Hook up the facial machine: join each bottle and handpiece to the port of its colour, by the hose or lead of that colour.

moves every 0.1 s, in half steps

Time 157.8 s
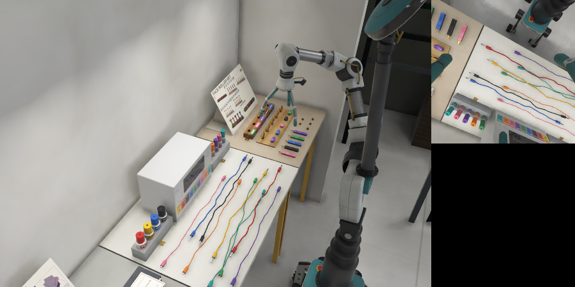C538 R575763646500600500453500412175t500404700i583548700m417548700e654720675

R502498496
R502494496
R503482495e495502513
R503466495e491494516
R504450493502500501500e488482518
R505438496e488472514
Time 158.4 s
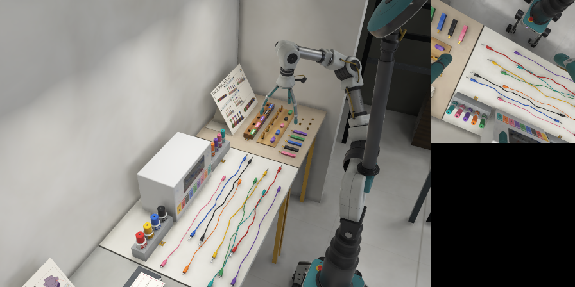C538 R576759646500600500453500412175t500404700i583548700m417548700e653718677

R505430496e488466509
R502432496e489464508
R499438497500500500500e490462506
R499442497e493460505
R499442497e493460505
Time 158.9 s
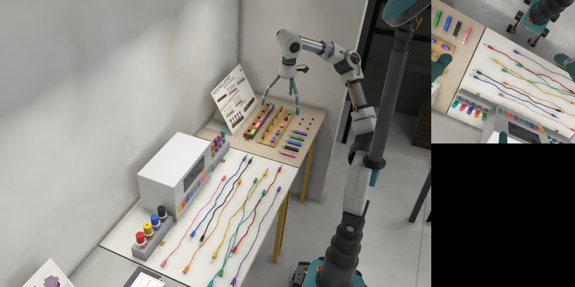C538 R576746646500600500453500412175t500404700i583548700m417548700e651711677

R500444496e494460506
R499446497e494460506
R499446497e494460506
R499446497e494460506
R499444497e492460507
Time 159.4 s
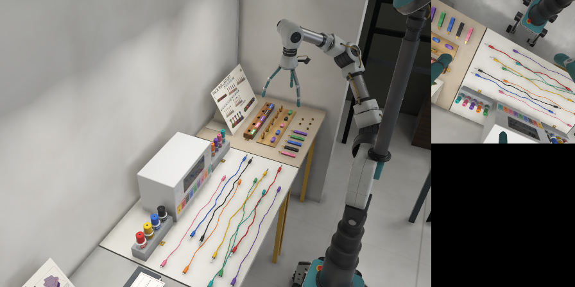C538 R576735646500600500453500412175t500404700i583548700m417548700e649702678

R499442497e491460509
R500442496e490460510
R500446496e489462512
R499456497e492464514
R499468497e496474512
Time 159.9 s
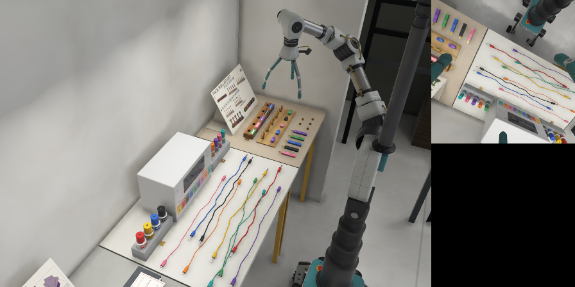C538 R575725646500600500453500412175t500404700i583548700m417548700e647694679

hold
hold
hold
hold
B500501500
B500507500
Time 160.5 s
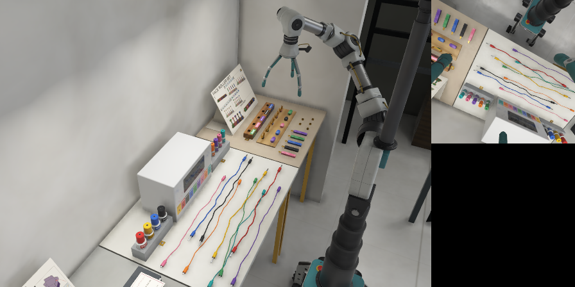C538 R575723647500600500453500412175t500404700i583548700m417548700e647692679

B499516500
R499496490 B499527500
R496496482501500498500 B498537500
B498545500
B498552500
